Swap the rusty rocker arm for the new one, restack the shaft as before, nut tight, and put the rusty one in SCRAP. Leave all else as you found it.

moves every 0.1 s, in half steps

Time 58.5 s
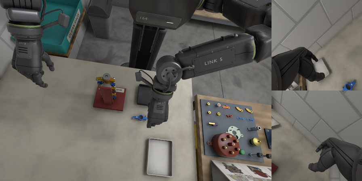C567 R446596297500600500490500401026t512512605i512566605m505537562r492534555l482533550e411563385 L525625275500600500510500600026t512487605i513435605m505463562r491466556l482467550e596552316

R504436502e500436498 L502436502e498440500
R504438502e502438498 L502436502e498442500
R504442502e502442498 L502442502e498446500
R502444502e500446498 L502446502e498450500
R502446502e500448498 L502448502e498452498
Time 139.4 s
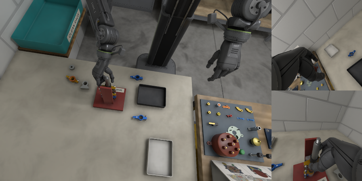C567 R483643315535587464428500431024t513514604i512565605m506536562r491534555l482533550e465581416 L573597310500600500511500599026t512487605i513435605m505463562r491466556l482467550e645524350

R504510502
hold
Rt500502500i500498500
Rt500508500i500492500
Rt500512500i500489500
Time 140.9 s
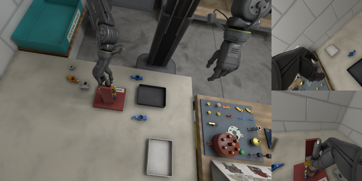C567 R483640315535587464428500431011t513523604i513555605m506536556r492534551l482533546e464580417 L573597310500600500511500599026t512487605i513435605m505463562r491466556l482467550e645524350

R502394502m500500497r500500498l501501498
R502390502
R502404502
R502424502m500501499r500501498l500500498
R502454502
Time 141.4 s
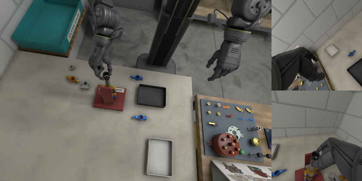C567 R483623315535587464428500431011t513523604i513555605m506537554r492534549l483534545e461572419 L573597310500600500511500599026t512487605i513435605m505463562r491466556l482467550e645524350

R502476502
hold
hold
hold
R522488497t501514496r500501499l500501500
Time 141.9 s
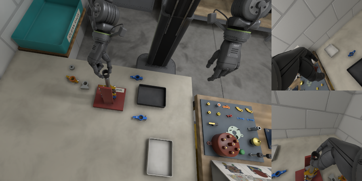C567 R483618315535587464428500431011t513523604i513555605m506537553r492534548l482534543e461571419 L573597310500600500511500599026t512487605i513435605m505463562r491466556l482467550e645524350

R542478492
R575468481e516516457
R601466472e524526439
R617486464500500502500e537540423
R624516459e549556418
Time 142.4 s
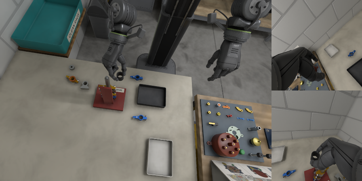C567 R497614311535587464428500431011t513523604i513555605m506537553r492535547l482535543e464575411 L573597310500600500511500599026t512487605i513435605m505463562r491466556l482467550e645524350

R614556460e559566422
R601584462e565570430
R589606465502500502500
R583612465
R579616467
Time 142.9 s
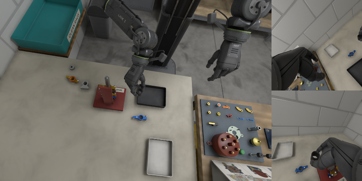C567 R518632302534588465428500431011t513523604i513555605m506537553r492535547l482535543e476588397 L573597310500600500511500599026t512487605i513435605m505463562r491466556l482467550e645524350

R579616467
R579618467500498502500e588560455
R579618467e594554455
R579618467e600550456
R577618467500500502500e610546458
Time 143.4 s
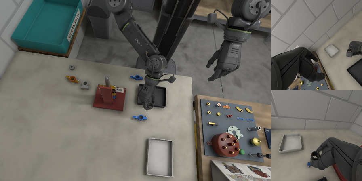C567 R534656294533588466428500430011t513523604i513555605m506537553r492535547l482535543e493600389 L573597310500600500511500599026t512487605i513435605m505463562r491466556l482467550e645524350

R573620469e618542460
R567618472
R549610482
R530594489
R514572499
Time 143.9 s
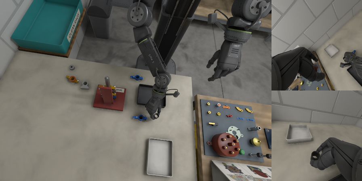C567 R545678289533588466428500430011t513523604i513555605m506537553r492535547l482535543e515607383 L574597310500600500511500599026t512487605i513435605m505463562r491466556l482467550e645524350

R504552502t500510497i502490497r500501500
Rt500503499i501497499r500501500
Rt500499500i500501500r500499500
R498502502i500501500r500499500
Rt501498500i500502500
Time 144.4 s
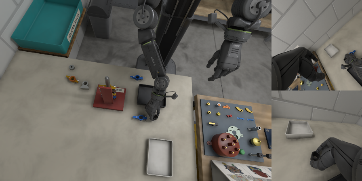C567 R545683289533588466428499430014t513521604i513557605m506537553r492535547l482535543e522608382 L573597310500600500511500599026t512487605i513435605m505463562r491466556l482467550e645524350

Rt501498500i500502500
R500498504502500500500t500494500i500506500m500500501r500500501l500500501
Rm500499505r500498502l501498502
Rm500498506r500499505l500499504
Rt500498500i500502500m499499506l500499503
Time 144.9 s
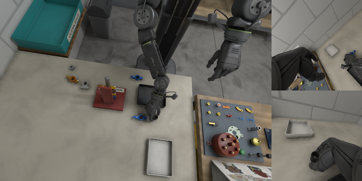C567 R545683289533588466428500430022t513515604i513563605m506536557r492534550l482533545e522608382 L573597310500600500511500599026t512487605i513435605m505463562r491466556l482467550e645524350

Rm499500505r500500503
Rr500500502l500500501
Rl500500501
R500498502r500500502l500500501
Rr500500502l501500503
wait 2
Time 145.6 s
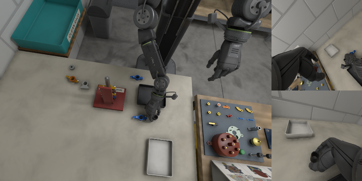C567 R545683289533588467428500430023t513515604i513564605m505536562r492534555l482533549e522608381 L573597310500600500511500599026t512487605i513435605m505463562r491466556l482467550e645524350

hold
hold
R498496504
hold
hold
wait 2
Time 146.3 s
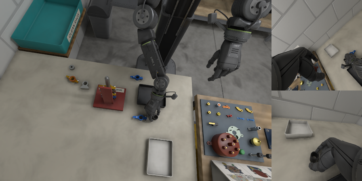C567 R545683289533588467428500430023t513515604i513564605m505536562r492534555l483533550e522608382 L573597310500600500511500599026t512487605i513435605m505463562r491466556l482467550e645524350

R500478502
R496458508498502500500
R477444527e423496523
R456444550
R433448576
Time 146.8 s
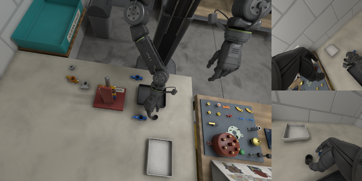C567 R541675293532588465428499431023t513515604i513564605m505536562r492534555l483533550e512608385 L574597310500600500511500599026t512487605i513435605m505463562r491466556l482467550e645524350

R418454593t500499500i500501500
R410458603
R408460605e381470588
R408462605498500498500e387460586
R406462605
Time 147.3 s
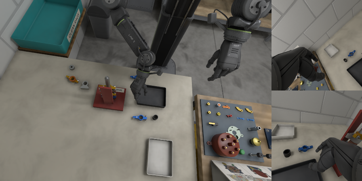C567 R523667313532588465427499431024t513514604i513565605m505536562r492534555l483533550e487604401 L573597310500600500511500599026t512487605i513435605m505463562r491466556l482467550e645524350

R406460603
R402458598
R397452586
R389448570500498498500
R382442544498498498500
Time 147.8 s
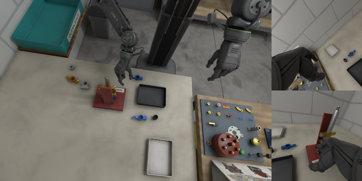C567 R502658330533587464428500431024t513514604i513565605m505536562r492534555l483533550e469591419 L573597310500600500511500599026t512487605i513435605m505463562r491466556l482467550e645524350

R379438520
R376434499
R381434484t500499500
R401438466e482446497
R430448451498502500500
